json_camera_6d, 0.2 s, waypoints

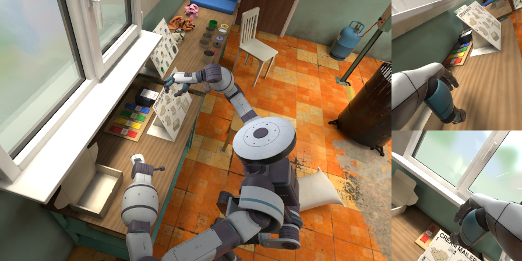R -128 -209 1364, -54 50 68, -84 -41 -36, 31, tips 22 32 153, 30 84 155, 6 84 155. L -304 217 1366, -16 57 81, 43 78 -46, 67, tips 21 -14 153, 30 -102 155, 5 -102 155. Base. Camera 1328, 13 -63 -77
{"right": {"position": [-0.128, -0.209, 1.364], "rotation": [-0.102, 0.764, -0.637, -0.839, -0.411, -0.358], "gripper": 0.031, "thumb": [0.022, 0.032, 0.153], "index": [0.030, 0.084, 0.155], "middle": [0.006, 0.084, 0.155]}, "left": {"position": [-0.304, 0.217, 1.366], "rotation": [0.891, -0.271, 0.364, 0.426, 0.778, -0.462], "gripper": 0.067, "thumb": [0.021, -0.014, 0.153], "index": [0.030, -0.102, 0.155], "middle": [0.005, -0.102, 0.155]}, "base": [0.000, 0.000, 0.000]}

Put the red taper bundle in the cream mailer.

{"right": {"position": [-0.127, -0.210, 1.364], "rotation": [-0.102, 0.763, -0.638, -0.838, -0.411, -0.358], "gripper": 0.031, "thumb": [0.022, 0.032, 0.153], "index": [0.030, 0.084, 0.155], "middle": [0.006, 0.084, 0.154]}, "left": {"position": [-0.304, 0.216, 1.366], "rotation": [0.891, -0.271, 0.365, 0.426, 0.778, -0.463], "gripper": 0.068, "thumb": [0.022, -0.015, 0.153], "index": [0.030, -0.101, 0.155], "middle": [0.005, -0.103, 0.155]}, "base": [0.020, -0.030, 0.000]}
